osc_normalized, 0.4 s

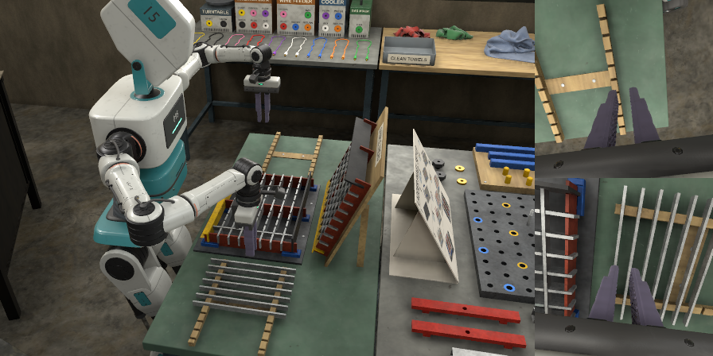R 414 -267 95, 0 0 -100, -8 -100 0, 17. L 350 421 162, 0 0 -100, -100 7 0, 18. Base. Camera 643 -1403 1082, -13 83 -54, 99 14 -2

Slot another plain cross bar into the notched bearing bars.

[0.016, -0.567, -0.008, 0.000, 0.000, 0.000, 0.73, 0.000, 0.000, 0.000, 0.000, 0.000, 0.000, 0.72, 0.000, 0.000, 0.000]
